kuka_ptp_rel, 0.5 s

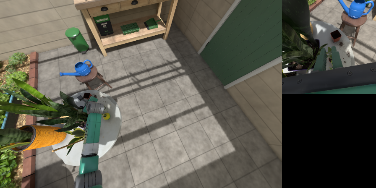R joints 87 -36 -91 85 8 -64 103, 436 427 829, 33 67 -66, 93 -35 11, 15. Torso joints 319. Camera 256 3 1527, 36 2 -93, 5 -100 0

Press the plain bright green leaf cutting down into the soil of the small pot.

PTP_REL {A1 -0.44, A2 0.19, A3 0.33, A4 0.68, A5 0.14, A6 -0.41, A7 0.08}
GRIP(13.7)
